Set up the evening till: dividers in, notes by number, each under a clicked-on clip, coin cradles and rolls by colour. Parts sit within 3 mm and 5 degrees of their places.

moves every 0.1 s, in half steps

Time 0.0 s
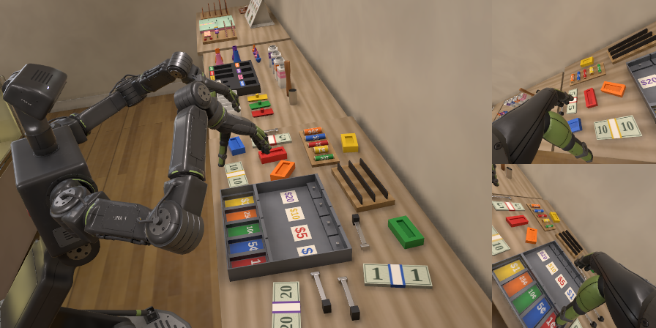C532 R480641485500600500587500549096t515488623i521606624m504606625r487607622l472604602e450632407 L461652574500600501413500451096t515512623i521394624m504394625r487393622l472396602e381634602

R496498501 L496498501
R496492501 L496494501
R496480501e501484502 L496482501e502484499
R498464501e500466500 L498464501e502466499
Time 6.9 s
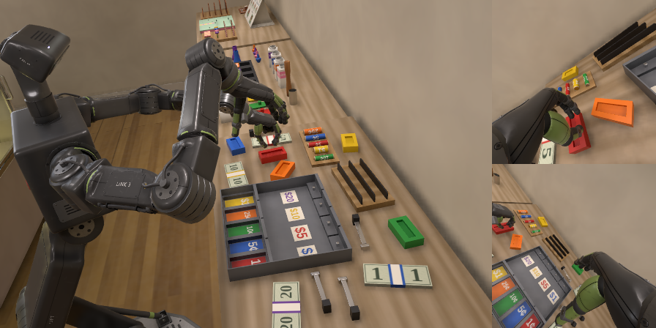C532 R496616475500600500588500547096t515488623i521606624m504606625r487607622l472604602e463608397 L502687576509600503404509473020t515470624i524436625m506436625r490460566l479461560e401641590

B537451487
B539449487
B540447486
B539448486
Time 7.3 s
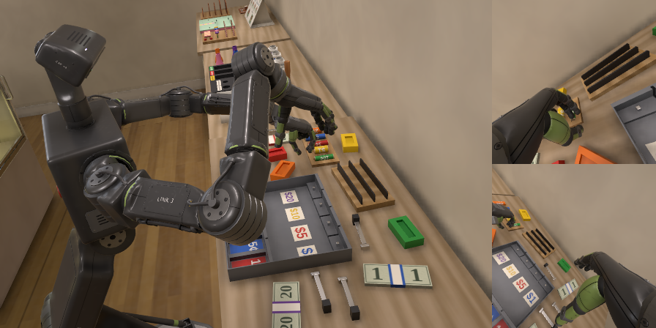C532 R521617457500600500590500543096t515488623i521606624m504606625r487607622l472604602e485608381 L531687558509600503403509477020t515470624i524436625m506436625r490460566l479461560e430641577

B537450486
B535453487
B532458489
B527465491
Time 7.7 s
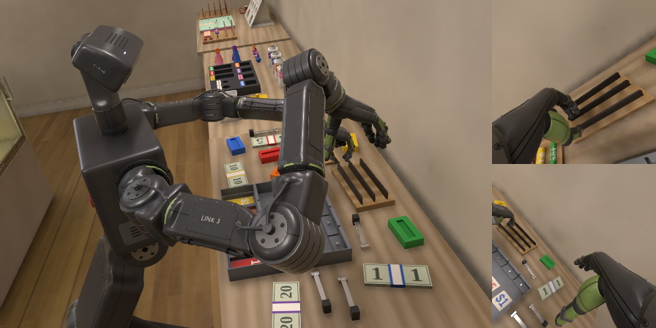C532 R543617439499600501592500540096t515488623i521606624m504606625r487607622l472604602e504608365 L557687540509600503402509480020t515470624i524436625m506436625r490460566l479461560e457641563

B521473493
B514481495
B507490497
hold
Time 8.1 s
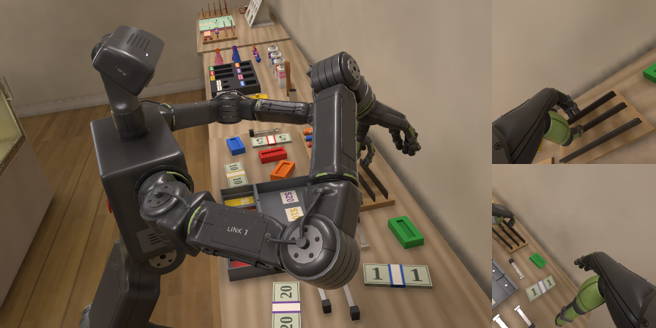C532 R552617432499600501592500538096t515488623i521606624m504606625r487607622l472604602e512607359 L568687532509600503402509482020t515470624i524436625m506436625r490460566l479461560e468641557

hold
hold
hold
hold
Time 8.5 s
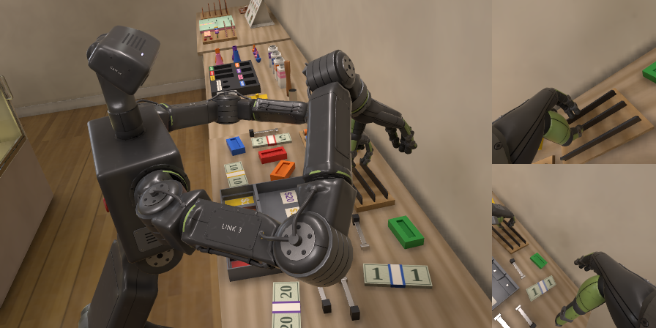C532 R551616432500600500592500538096t515488623i521606624m504606625r487607622l472604602e511608358 L567687533509600502402509482020t515470624i524436625m506436625r490460566l479461560e468641557

hold
hold
hold
hold
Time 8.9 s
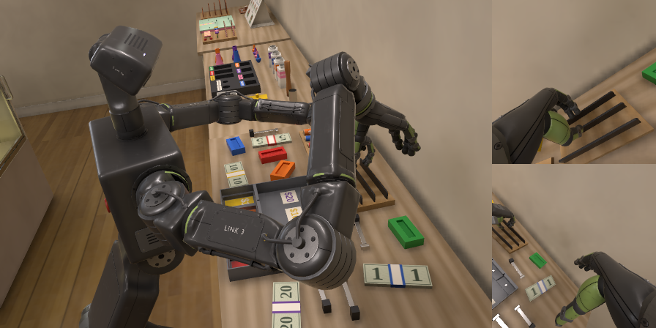C532 R552617431499600501592500538096t515488623i521606624m504606625r487607622l472604602e511608358 L568687532509600503402509482020t515470624i524436625m506436625r490460566l479461560e468641557

hold
R498498501 L500516500
L502534499498502501500
L502550499
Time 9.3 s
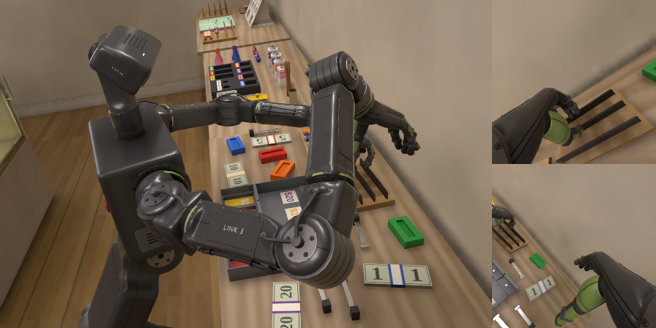C532 R552617431500600500592500538096t515488623i521606624m504606625r487607622l472604602e511608358 L568691532508600502402509483020t515470624i524436625m506436625r490460566l479461560e468643556

L501554502499502498500
L498546501
L496530501
L496514501
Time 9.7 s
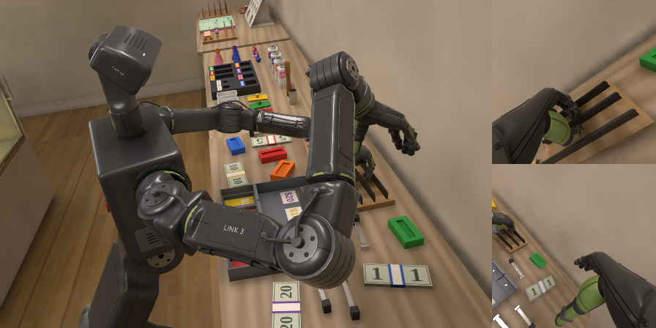C532 R552617432500600500592500538096t515488623i521606624m504606625r487607622l472604602e511608358 L568701532509600502402509483020t515470624i524436625m506436625r490460566l479461560e468648554

hold
L498498501
Lt500496500i500505500m500505500
hold
Lt500496500i500505500m500505500
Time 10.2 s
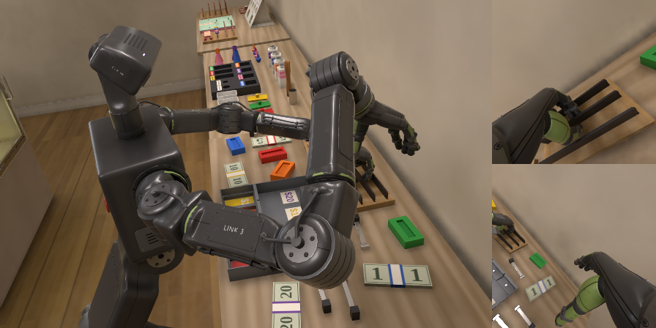C532 R552617431500600500592500538096t515488623i521606624m504606625r487607622l472604602e511608358 L568702532509600502402509483014t515468624i524439625m506439626r490460566l479461560e468648554

Lt500496500i500505500m500505500
Li500505500m500505500
Lt500497500i500505500m500505500
Lt500496500i500506500m500506500
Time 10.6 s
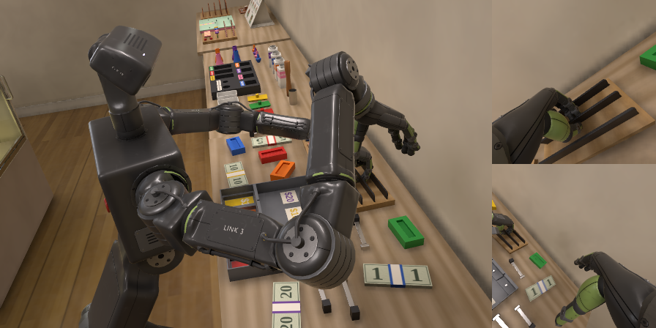C532 R552617431500600500592500538096t515488623i521606624m504606625r487607622l472604602e511608358 L568702532509600502402509483004t515464624i524445626m506445626r490460566l479461560e468648554

Li500505500m500503500
Lt500496500i500500499m500500499
Lt501484494i497509496m500509495r500500499l500500499
Lt504468483i495518491m499517489r500500497l500500497
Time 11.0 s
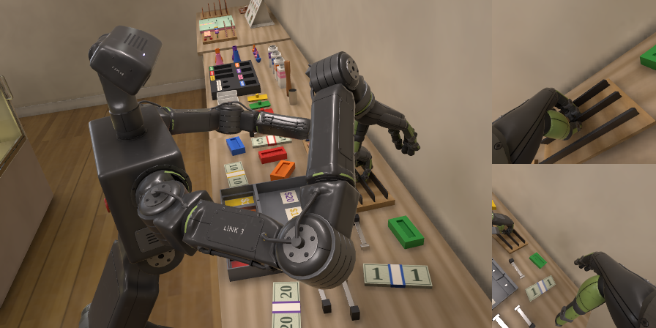C532 R552617431500600500592500538096t515488623i521606624m504606625r487607622l472604602e511608358 L568702532509600502402509483000t515461624i524446626m506446626r490460566l479461560e468648554

Lt507458472i494525487m498524485
Lt507459473r500500497l501500497
L496494499i494524487r500500497l501500497
L496480499
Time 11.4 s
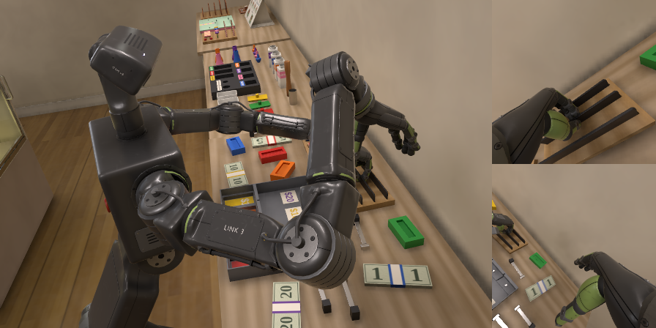C532 R552617431500600500592500538096t515488623i521606624m504606625r487607622l472604602e511608358 L568702532509600502402509483000t515459623i523447625m506447625r490460562l479461556e468648554

L496462501t506460474r500500497l500500498
L497438503r500500497l500500498
L494422500500502500500e505460513
L482430496499514504500r499499498l500499498
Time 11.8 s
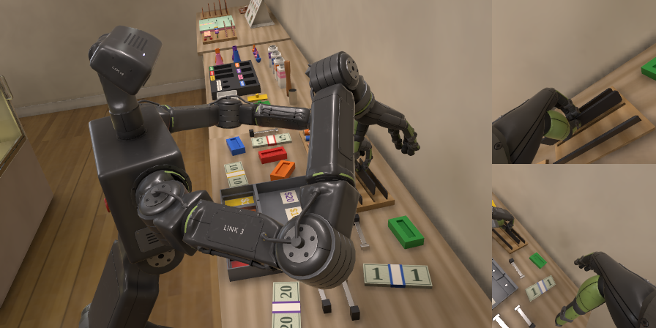C532 R552617431500600500592500538096t515488623i521606624m504606625r487607622l472604602e511608358 L568690532509600502402510484000t515459623i524447625m506447625r491460559l479461553e468643556

L469450492499526509500
L460476489498532511500
L457492488500534513500r500499499l500499499
L457502488500534513500
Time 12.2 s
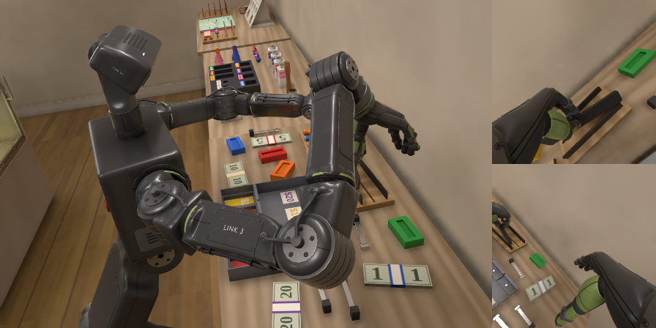C532 R552617432500600500592500538096t515488623i521606624m504606625r487607622l472604602e511608358 L560684530501600500400501506000t515459623i524447625m506447625r490459557l479459552e465639561

L457502486500534513500
L454502485502536512500r500499499l500499499
L456502484502536512500
L455504486504536511500
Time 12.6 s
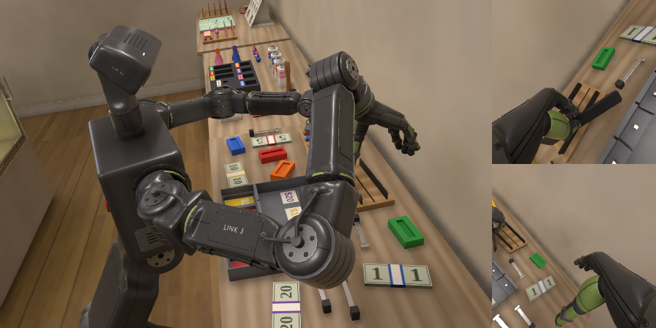C532 R552617432500600500592500538096t515488623i521606624m504606625r487607622l472604602e511608358 L551685526493600503406492532000t515459623i524447625m506447625r490458556l478458551e462639563

L455502486504536511500
L456502484504534511500
L456502484506534511500e499494503
L454502485508536510500e499494503
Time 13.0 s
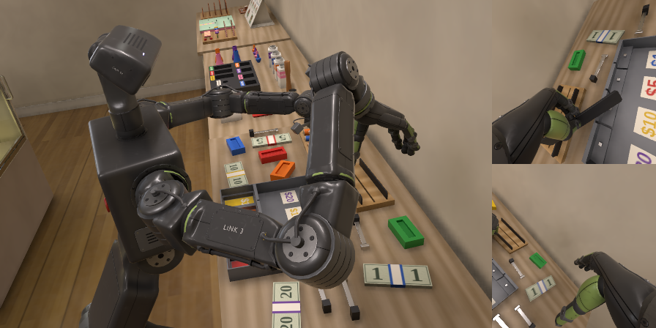C532 R552617432500600500592500538096t515488623i521606624m504606625r487607622l472604602e511608358 L543686523487599508416484552000t515459623i524447625m506447625r490458556l478458551e461638565

L454502485507536508500e501494502
L456502484507534508500
L456502484508534510500
L454502485510536509500
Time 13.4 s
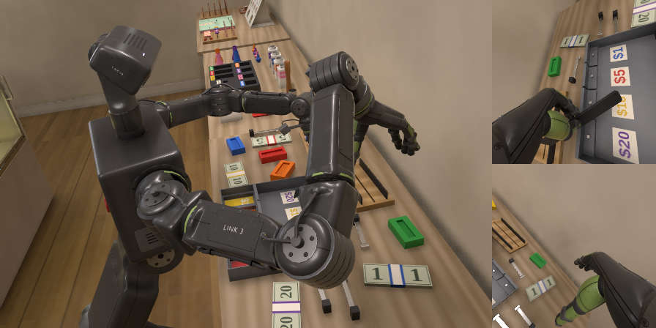C532 R552617431500600500592500538096t515488623i521606624m504606625r487607622l472604602e511608358 L533687520484597518434476571000t515459623i524447625m506447625r490458556l478458551e461637565

L453502483509536507500
L454502485508534506500
L454504485510534505500
L452504483510536505500
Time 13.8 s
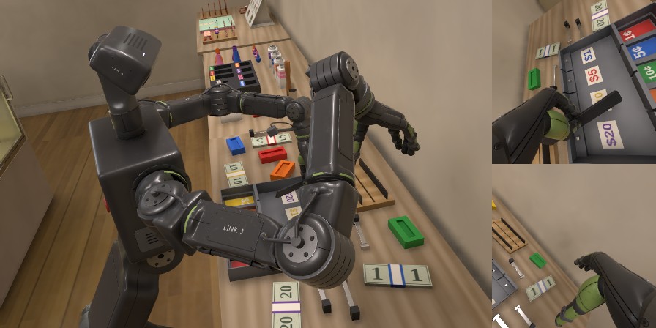C532 R552617431500600500592500538096t515488623i521606624m504606625r487607622l472604602e511608358 L523688516486594531460466585000t515459623i524447625m506447625r490458556l478458551e461637565

L453502483510534505500
L456502484510532505500
L459502487510530503500
L469502490507524502500
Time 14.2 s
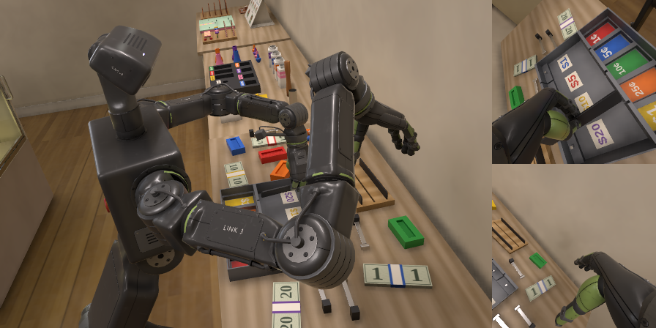C532 R552617431500600500592500538096t515488623i521606624m504606625r487607622l472604602e511608358 L515689513491591540480459589000t515459623i524447625m506447625r490458556l478458551e461637565

L479500495504514501500
L489498498503506501500
L494498500
hold
